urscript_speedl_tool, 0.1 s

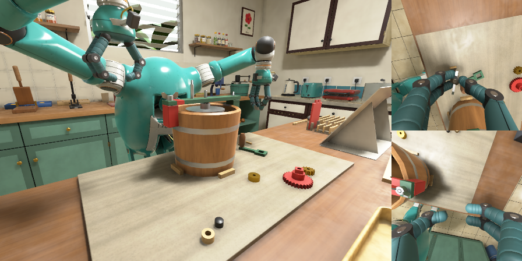R -175 9 439, -2 100 1, -60 0 -80, 29, tips 0 -24 129, 12 22 131, -12 23 131. L 271 114 776, 0 100 -1, 38 -1 -92, 6, tips 0 12 145, 12 -10 146, -12 -13 147. Base. Camera 296, 0 28 96, 100 0 0

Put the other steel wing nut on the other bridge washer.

speedl(in_tool([0.000, 0.000, 0.000, 0.00, 0.00, 0.00]), a=5) # right
rq_move(196) # right
set_thumb([0.000, 0.000, 0.000]) # right
set_index([0.000, 0.000, 0.000]) # right
set_middle([0.000, 0.000, 0.000]) # right
speedl(in_tool([-0.202, 0.069, -0.133, -0.02, 0.01, 0.17]), a=5) # left
rq_move(255) # left
set_thumb([0.000, 0.000, 0.000]) # left
set_index([0.000, 0.000, 0.000]) # left
set_middle([0.000, 0.000, 0.000]) # left
set_base([0.000, 0.000, 0.00])
